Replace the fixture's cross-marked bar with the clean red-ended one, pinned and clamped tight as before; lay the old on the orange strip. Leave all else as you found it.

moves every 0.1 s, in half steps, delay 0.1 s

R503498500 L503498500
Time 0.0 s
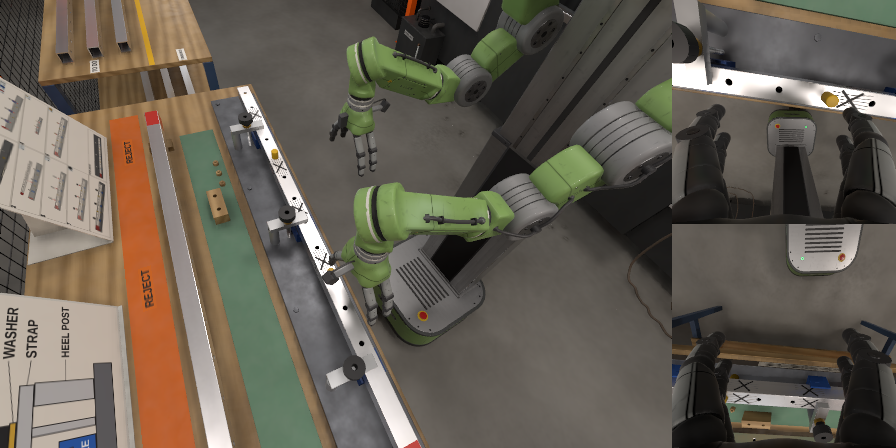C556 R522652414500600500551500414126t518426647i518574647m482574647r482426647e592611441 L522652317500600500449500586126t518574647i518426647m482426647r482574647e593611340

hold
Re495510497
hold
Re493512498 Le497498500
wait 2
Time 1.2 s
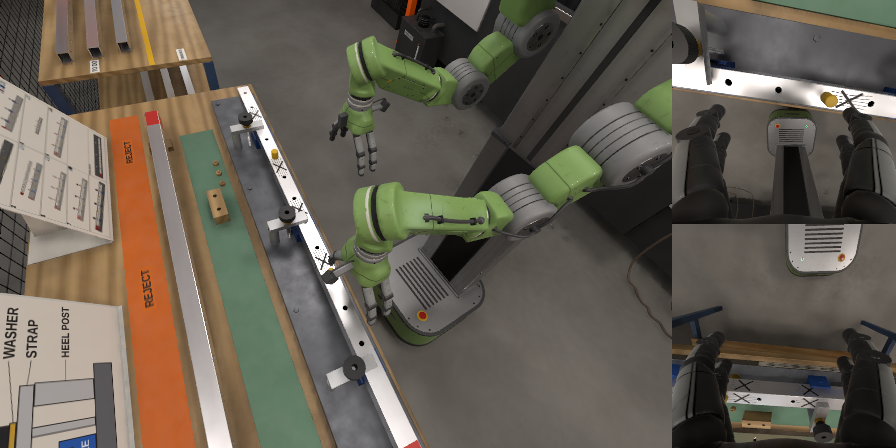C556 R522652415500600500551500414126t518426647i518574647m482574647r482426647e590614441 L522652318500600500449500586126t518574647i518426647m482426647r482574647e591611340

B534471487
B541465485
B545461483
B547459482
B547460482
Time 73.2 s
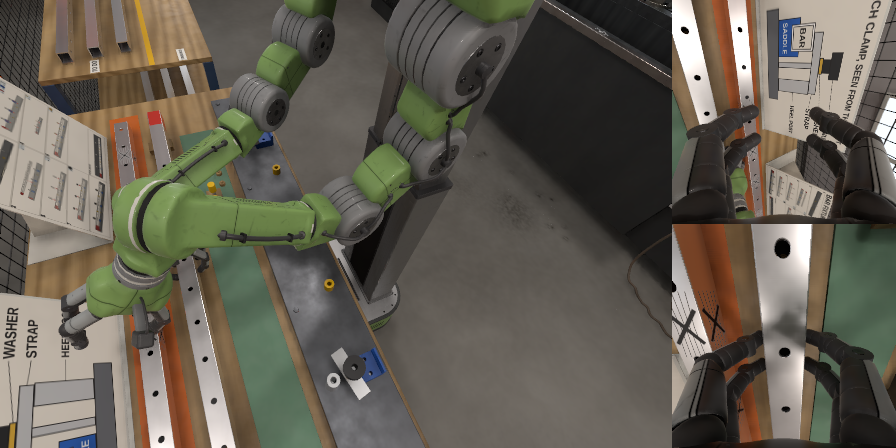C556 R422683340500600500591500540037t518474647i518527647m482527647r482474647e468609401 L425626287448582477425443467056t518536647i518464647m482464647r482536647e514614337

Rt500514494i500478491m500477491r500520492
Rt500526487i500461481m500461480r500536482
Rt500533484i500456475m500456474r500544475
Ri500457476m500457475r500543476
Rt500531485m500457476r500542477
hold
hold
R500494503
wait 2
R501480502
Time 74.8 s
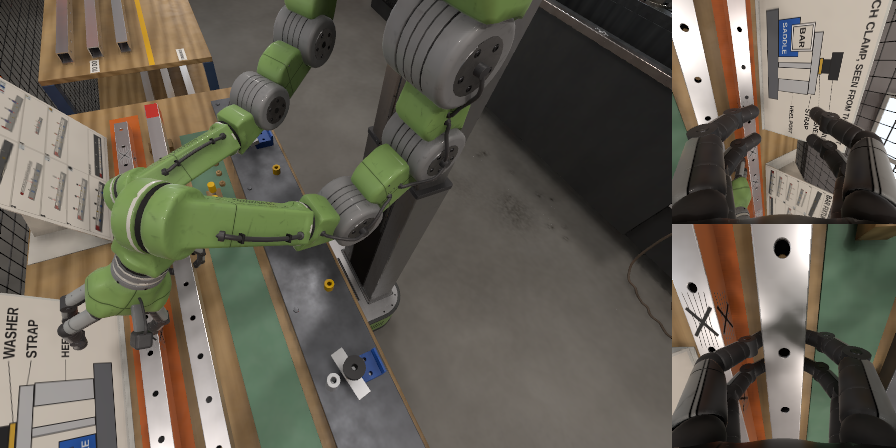C556 R422675340500600500591500540033t518476646i518525646m482525646r482476646e468607402 L425626287448582477425443467056t518536647i518464647m482464647r482536647e514614337

R500392500
R500402503
R498412501e489468491
R501430502e492478491
R501456502e493484492
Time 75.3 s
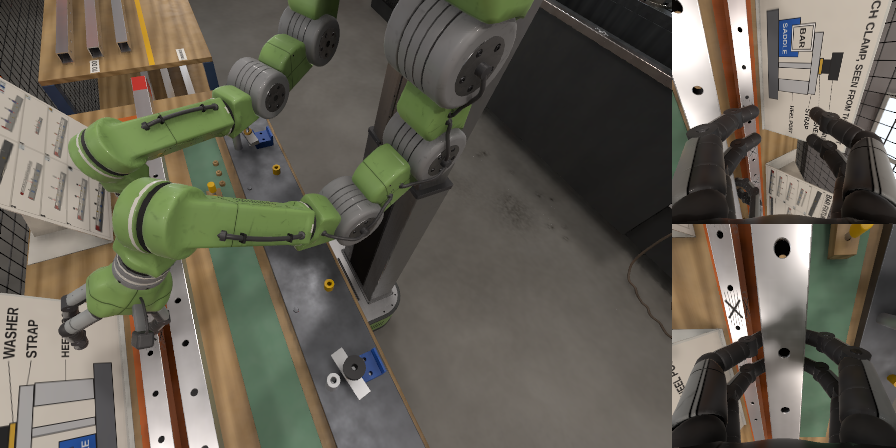C556 R422650340499600500591501540033t518476646i518525646m482525646r482476646e468600402 L425626287448582477425443467056t518536647i518464647m482464647r482536647e514614337

Re493490495
hold
R501488502
hold
hold
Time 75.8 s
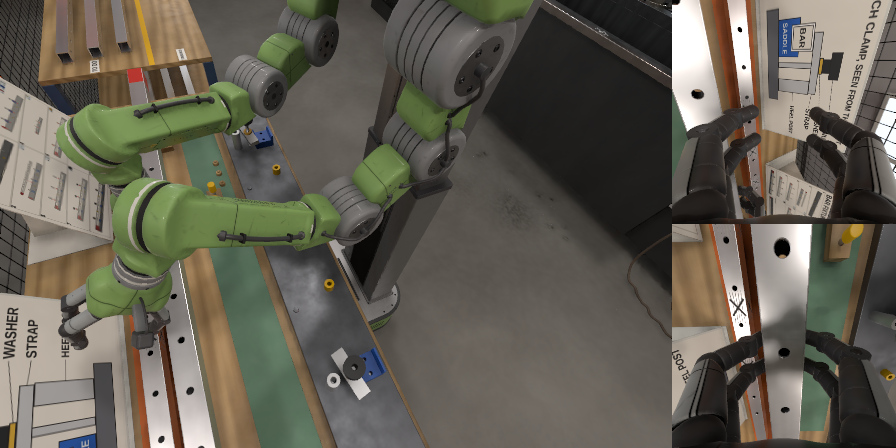C556 R422646340500600500591500540033t518476646i518525646m482525646r482476646e467599401 L425626287448582477425443467056t518536647i518464647m482464647r482536647e514614337

hold
B496500500
B489500500
B480500500
B473500500
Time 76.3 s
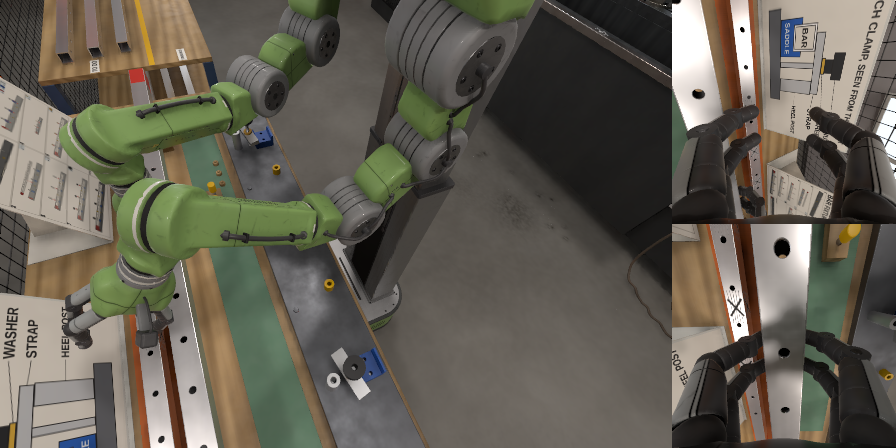C556 R424647341500600501591500540033t518476646i518525646m482525646r482476646e469599402 L427626288448582477425443467056t518536647i518464647m482464647r482536647e516614338

R512484508498500501500 B465499500
R508486506 B458499500
B451499501
B446500501
B442500500
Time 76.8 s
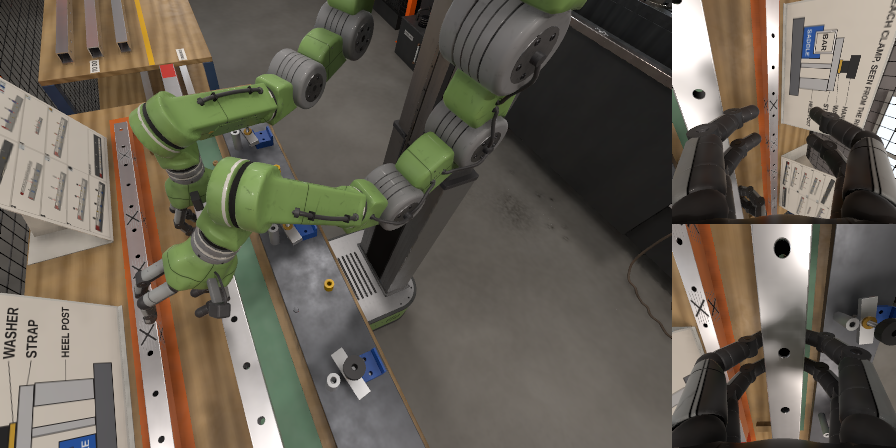C556 R445646350500600500591500541033t518476646i518525646m482525646r482476646e488599410 L448626297448582477425443467056t518536647i518464647m482464647r482536647e535614346

B438499500
B434499500
B431499500
R505488506 B430499500
B429499501
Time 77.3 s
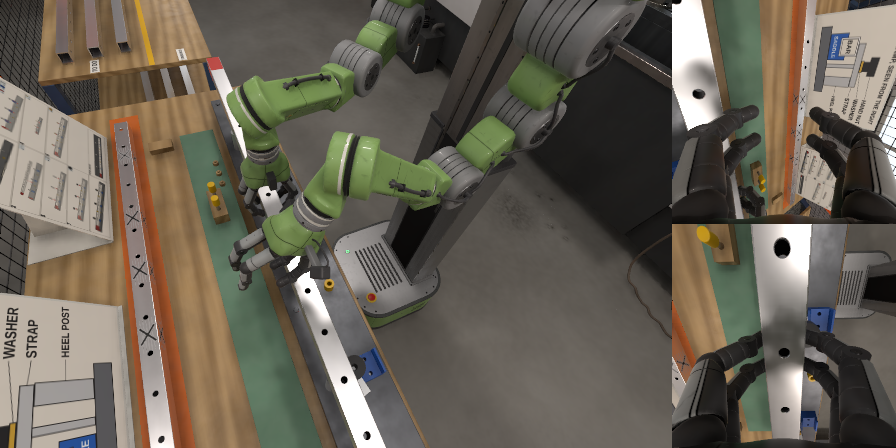C556 R477646365500600500591500540033t518476646i518525646m482525646r482476646e519599424 L481626312448582477425443467056t518536647i518464647m482464647r482536647e566614360

B429500501
B430500500
B433499500
B436499501
B440499501
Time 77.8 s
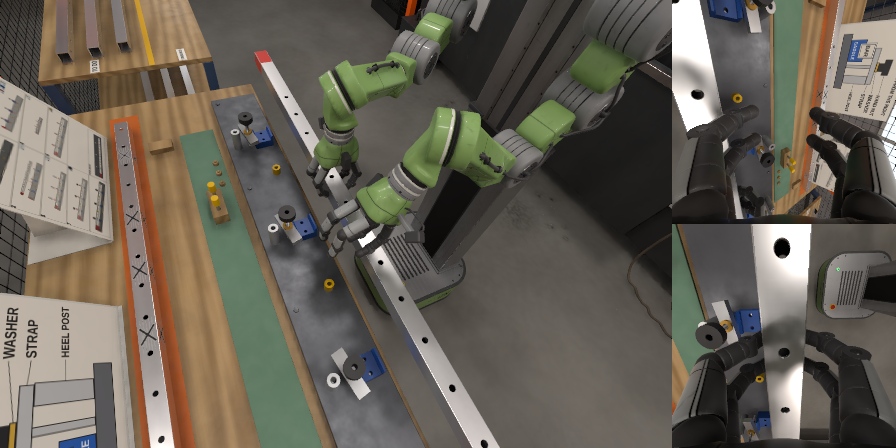C556 R512646380500600500591500541033t518476646i518525646m482525646r482476646e554599440 L516626327448582477425443466056t518536647i518464647m482464647r482536647e601614376

B445499500
B451499500
B456500500
B463500500
B471500500
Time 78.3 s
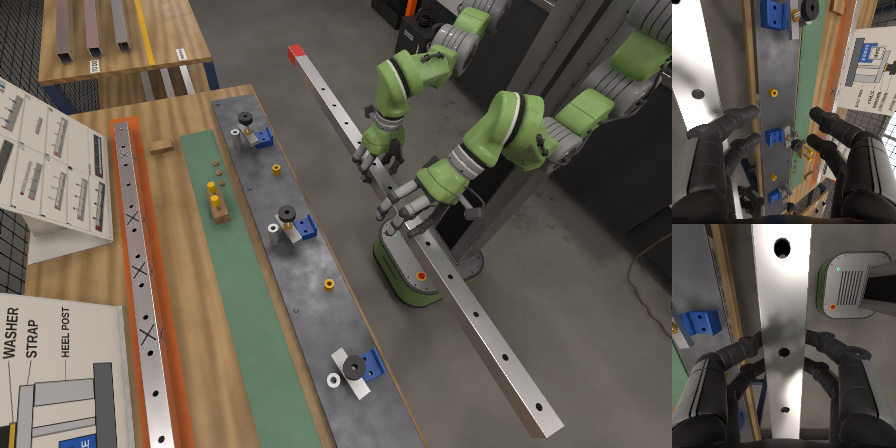C556 R537646392500600500591500541033t518476646i518525646m482525646r482476646e580599452 L541625339448582477425443467056t518536647i518464647m482464647r482536647e627614388

B478500500
B486500500
B494500500
hold
hold
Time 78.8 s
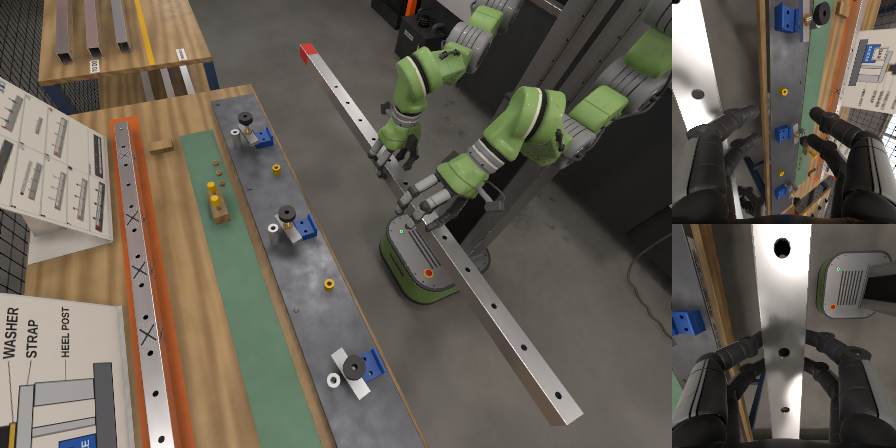C556 R545646395500600500591500541033t518476646i518525646m482525646r482476646e590599456 L549625342448582477425443466056t518536647i518464647m482464647r482536647e637614392

hold
hold
hold
hold
hold
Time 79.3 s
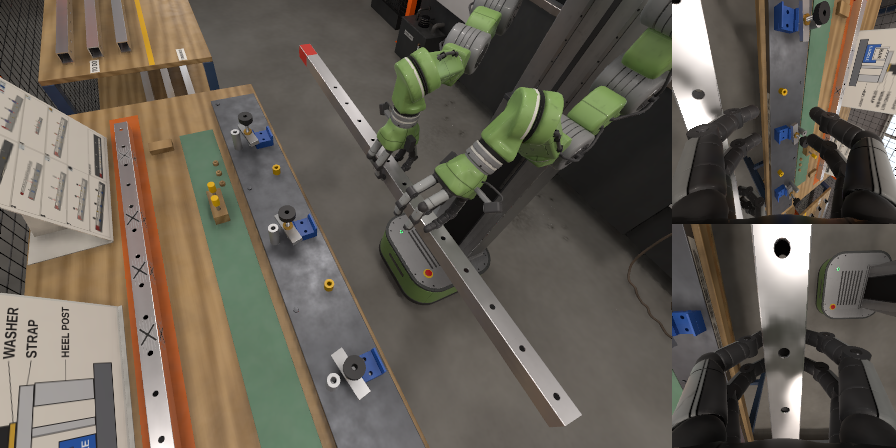C556 R545646395500600500591500541033t518476646i518525646m482525646r482476646e590599456 L548626342448582477425443466056t518536647i518464647m482464647r482536647e637614392

hold
hold
R497490508500502500500 Lt500503500i500497500m500497500r500503500
R492488515500504500500
R481488524500510500500 Lm500497500
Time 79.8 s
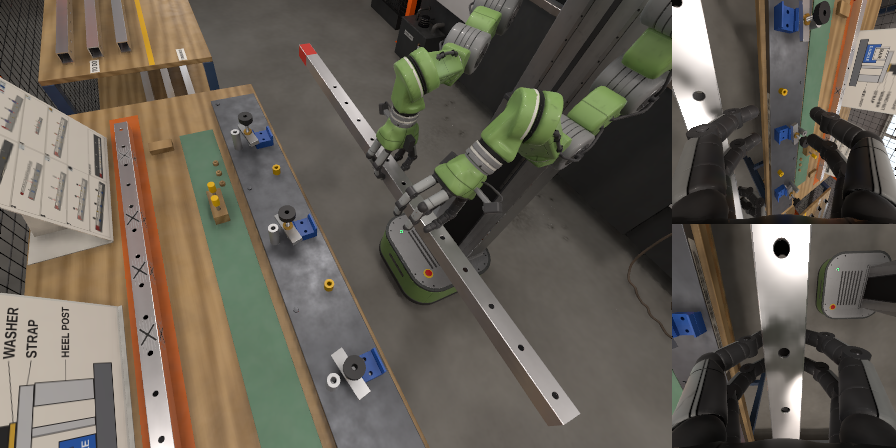C556 R544646395500600500592500540033t518476646i518525646m482525646r482476646e590599456 L548626341448582477425443466058t518537647i518463647m482463647r482537647e637614392

R469490532498514501500
R459492541498520501500
R450490549500524500500
R444490554500528500500
R438490557500532500500
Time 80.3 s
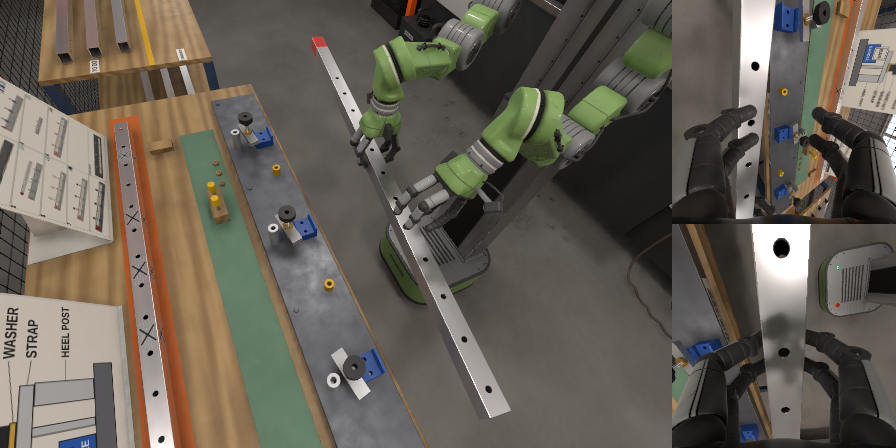C556 R533646405500600500597500524033t518476646i518525646m482525646r482476646e586599460 L548626342448582477425443466061t518538646i518461647m482461647r482539647e637614392

R436492561500536500500
R433490563501540502500
R436488561501544502500
R439488558500548503500
R445490553500552503500
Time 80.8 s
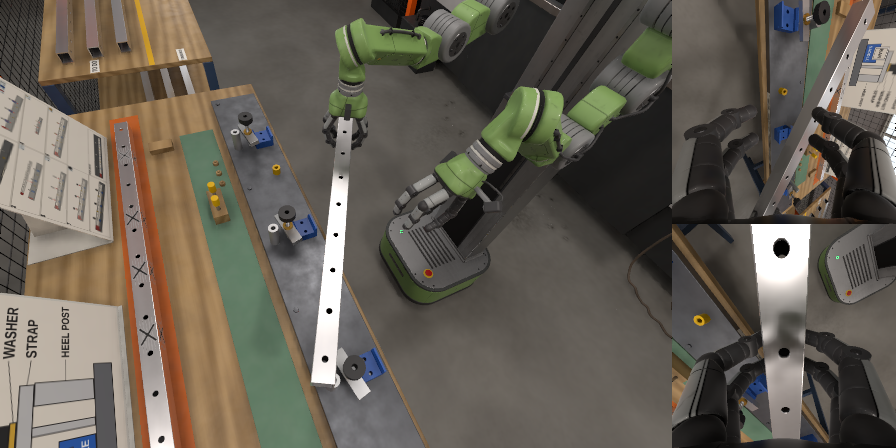C556 R515647421500600500599500488033t518476646i518525646m482525646r482476646e578597465 L548626342448582477425443466061t518538646i518461647m482461647r482539647e637614392

R453490546500554500500
R462488539500556500500
R471488531500556503500
R483488520500558503500
R494488511500560500500
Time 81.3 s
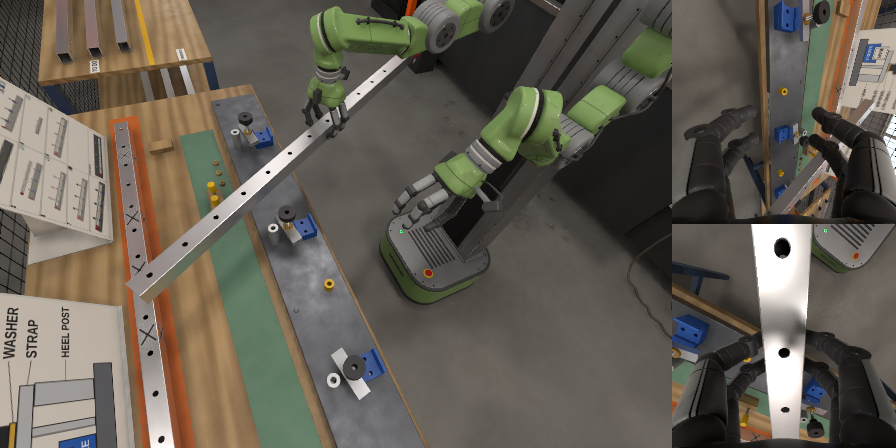C556 R503647432500600500580500440033t518476646i518525646m482525646r482476646e571593469 L548626342448582477425443466061t518538646i518461647m482461647r482539647e637614392

R500488503500562500500
R503488503500564500500e496494498
R503488500500564500500e497494500
R503490500500562500500
R503488500500562500500
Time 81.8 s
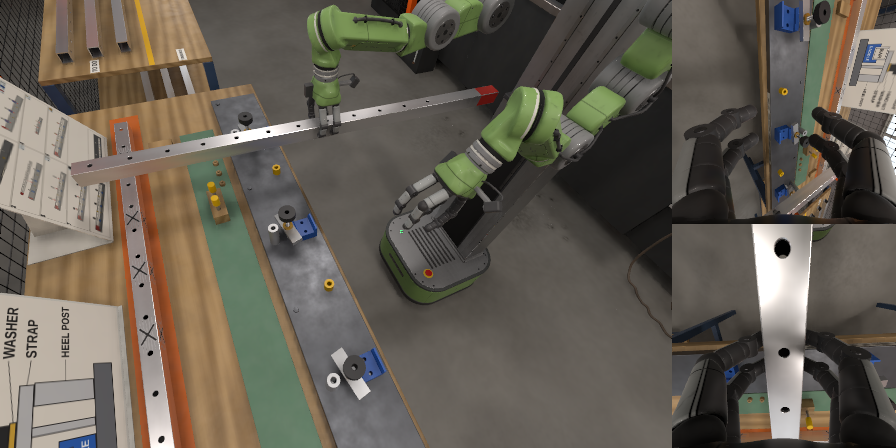C556 R502647432500600500532500405033t518476646i518525646m482525646r482476646e570591470 L548626342448582477425443466061t518538646i518461647m482461647r482539647e637615392

R505490503500562500500
R507488502500560500500
R513488502500558500500
R524488500500556500500
R537490500500556500500
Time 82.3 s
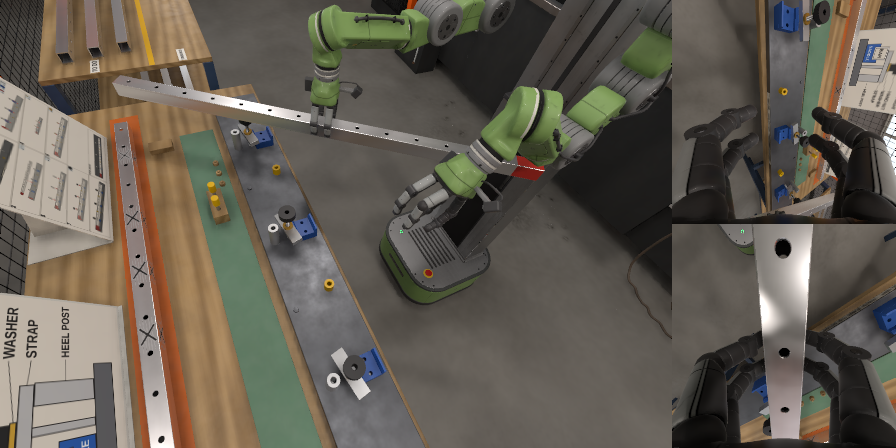C556 R503647433500600500476500403033t518476646i518525646m482525646r482476646e571589470 L548626342448582477425443466061t518538646i518461647m482461647r482539647e637614392

R551490501500552500500
R562488501500550500500
R574488502500548500500
R584488501500544500500 L507498505500500500500
R592492502500540500500e562514523 L519504518503500495500
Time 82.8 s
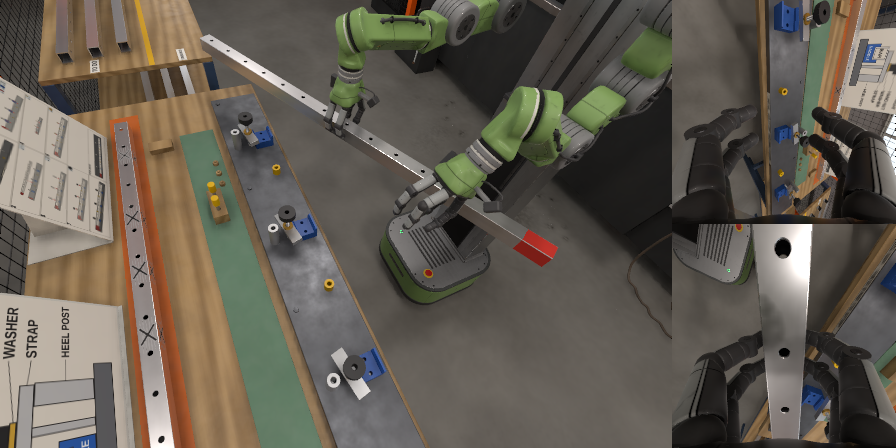C556 R518647432500600500433500426033t518476646i518525646m482525646r482476646e583590474 L548626342448582477425443466061t518538646i518461647m482461647r482539647e637614392

R596496501500536497500e562526523 L532512533505500488500
R598506502500530497500e559534525 L542518548508500482500
R595514502502526499500e559536528 L550522557509500479500
R595524502502522499500 L553524560509500476500
R592528502500518497500e552526532 L553526560510500475500
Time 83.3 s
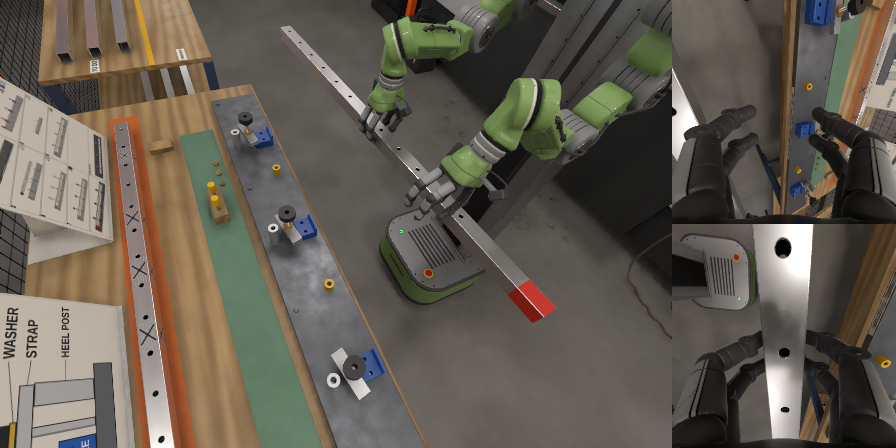C556 R544650432499600500413499450033t518476646i518525646m482525646r482476646e601598481 L558631353460590482418456463061t518539646i518461647m482461647r482539647e641614396

R584532501499514498500e546530531 L553528560512500477500
R574532502499510498500 L551528559512500477500
R562528501 L553528555512500477500
R551522501 L556532549512500477500
R535514501 L554534543510502478500
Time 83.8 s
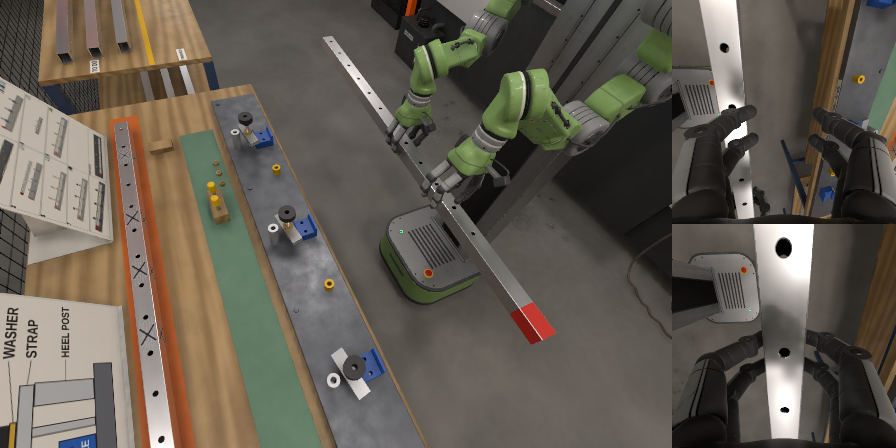C556 R563660432500600500408500460033t518476646i518525646m482525646r482476646e614604490 L573638368480598491411478460061t518539646i518461647m482461647r482539647e648612401

R523506502 L551534535508502482500
R510498502500500500500 L549534529507500483500
L551536525507500483500
L545534522507500486500
R503490500 L540528518505500488500
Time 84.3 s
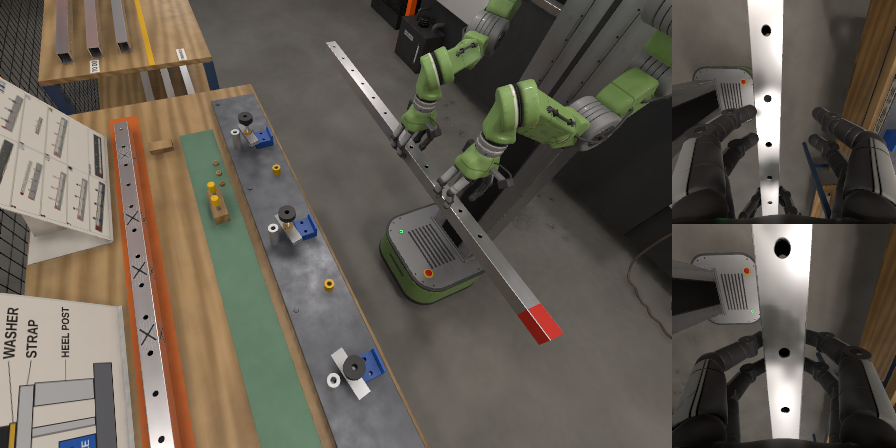C556 R567663433500600500408500460033t518476646i518525646m482525646r482476646e616605492 L587648377496600498409495460061t518539646i518461647m482461647r482539647e656611405

L526516512
hold
hold
hold
hold
hold
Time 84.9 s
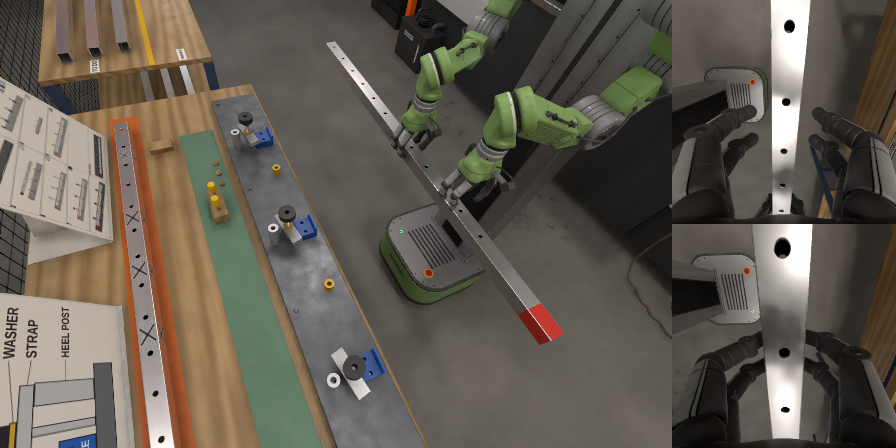C556 R567663432500600500408500460033t518476646i518525646m482525646r482476646e616605492 L591651379500600499409500460061t518539646i518461647m482461647r482539647e659611406

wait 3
R503492500 L506498500
hold
R504492502
hold
hold
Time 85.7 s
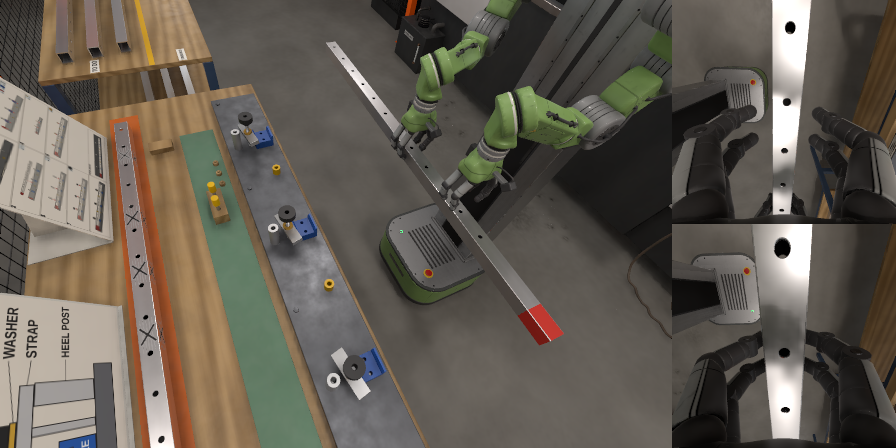C556 R567664432500600500408500460033t518476646i518525646m482525646r482476646e616605492 L591651378500600500409500460061t518539646i518461647m482461647r482539647e660611406

L501514502
L500528500
L500538500
L500542500501500502500
L500540500
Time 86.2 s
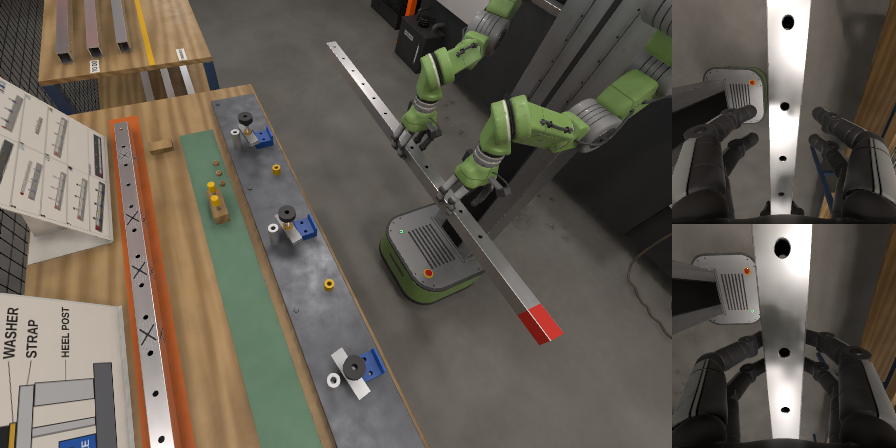C556 R567664432500600500408500460033t518476646i518525646m482525646r482476646e616605492 L591657378500600500409500460061t518539646i518461647m482461647r482539647e660614406

R503490500 L501532502t500497500i500503500m500503500r500497500
L501518502t500492500i500508500m500508500r500492500
Lt500488500i500512500m500512500r500488500
L504500502500500500500t500488500i500512500m500512500r500488500
Lt500488500i500513500m500512500r500488500
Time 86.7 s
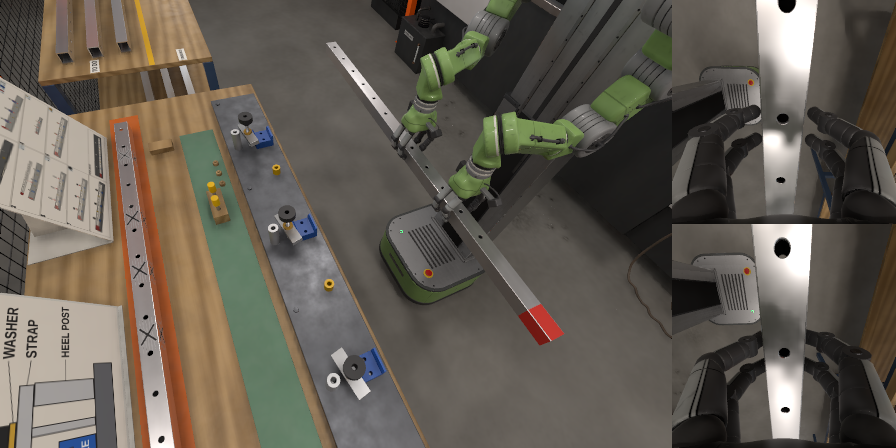C556 R567664432500600500408500460033t518476646i518525646m482525646r482476646e616605492 L590664378500600500409500460047t518531647i518468647m482468647r482532647e660617407

L501498502t500498499i500504499m500504499r500496499
Lt500486495i500521492m500521493r500481493
Lt500474488i500538481m500537482r500465482
Lt500468484i500544475m500544475r500457476
Li500543476
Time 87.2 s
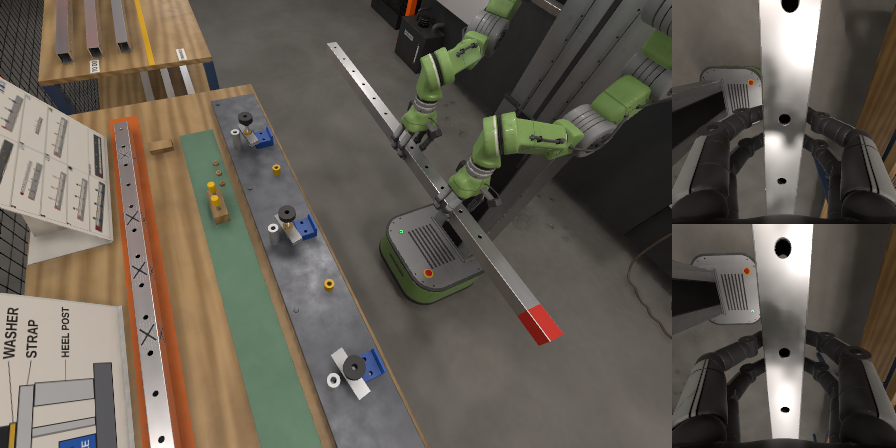C556 R567664432500600500408500460033t518476646i518525646m482525646r482476646e616605492 L590664378500600500408500460033t518525646i518475646m482475646r482524646e660617406

Lm500543476
hold
Lr500459478 B504500500
B511500500
B520500500
B527500500
B534500500
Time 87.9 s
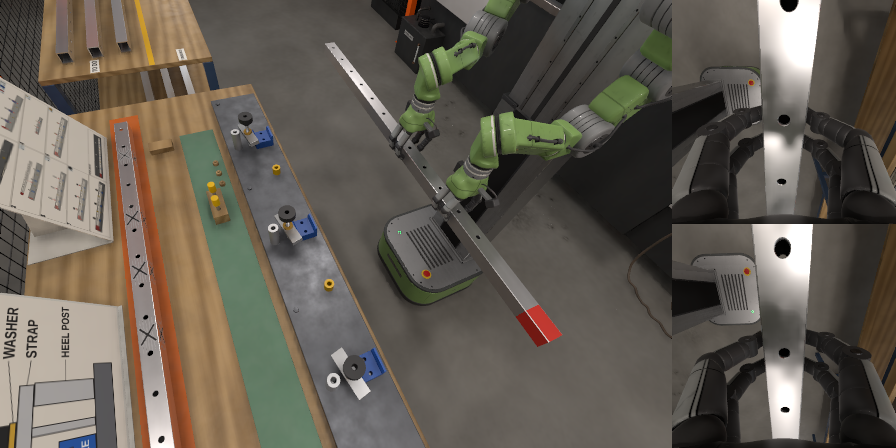C556 R564663431500600499408499460033t518476646i518525646m482525646r482476646e612605491 L587664377500600500408500460033t518524645i518475646m482475646r482524645e656617405

B541500500
B547500500
B551500500
B554501500
B556501500
